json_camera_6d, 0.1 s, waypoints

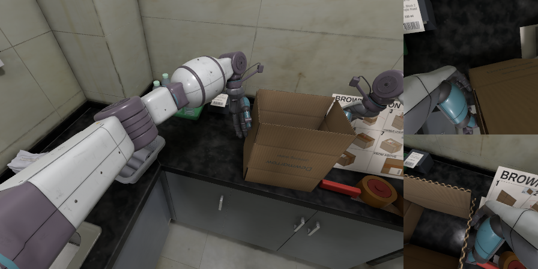R 462 20 723, -45 86 26, 24 -16 96, 67, tips 17 15 153, 28 102 155, 6 103 154. L 173 -20 764, 19 94 -29, 1 -29 -96, 70, tips 21 -13 154, 30 -103 154, 6 -103 155. Base. Head 6 46. Camera 702, 0 -70 -72
{"right": {"position": [0.462, 0.020, 0.723], "rotation": [-0.861, -0.491, 0.134, 0.242, -0.163, 0.957], "gripper": 0.067, "thumb": [0.017, 0.015, 0.153], "index": [0.028, 0.102, 0.155], "middle": [0.006, 0.103, 0.154]}, "left": {"position": [0.173, -0.020, 0.764], "rotation": [0.981, -0.181, 0.063, 0.007, -0.293, -0.956], "gripper": 0.070, "thumb": [0.021, -0.013, 0.154], "index": [0.030, -0.103, 0.154], "middle": [0.006, -0.103, 0.155]}, "base": [0.000, 0.000, 0.000], "head": [0.099, 0.799]}

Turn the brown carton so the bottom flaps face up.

{"right": {"position": [0.458, 0.024, 0.728], "rotation": [-0.859, -0.495, 0.132, 0.248, -0.177, 0.952], "gripper": 0.068, "thumb": [0.021, 0.014, 0.154], "index": [0.030, 0.102, 0.155], "middle": [0.006, 0.103, 0.154]}, "left": {"position": [0.176, -0.014, 0.766], "rotation": [0.980, -0.189, 0.057, 0.003, -0.276, -0.961], "gripper": 0.069, "thumb": [0.026, -0.013, 0.154], "index": [0.031, -0.101, 0.155], "middle": [0.006, -0.104, 0.155]}, "base": [0.000, 0.000, 0.000], "head": [0.114, 0.796]}
